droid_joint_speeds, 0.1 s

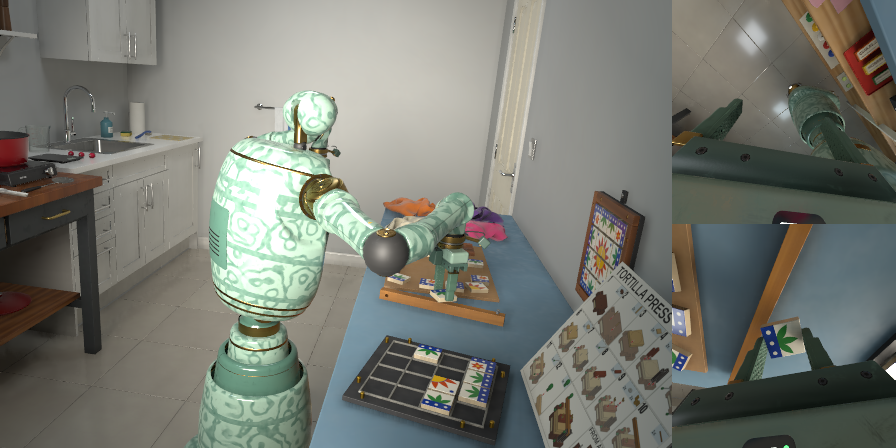R joints 134 101 -115 131 -132 121 -1, 333 -430 71, 1 1 -100, -16 -99 -1, 49. L joints 119 86 -81 138 161 -134 106, 320 340 165, 0 0 -100, 0 -100 0, 110. Torso joints 247. Base. Camera -489 -1419 569, 44 86 -26, 90 -44 7

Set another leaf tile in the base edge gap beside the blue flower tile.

[-0.37, 0.59, 0.56, -0.28, -0.32, 0.31, -0.56, 0.64, 0.00, 0.00, 0.00, 0.00, -0.01, 0.00, 0.00, 0.00, 0.001, 0.000, 0.000, 0.00]
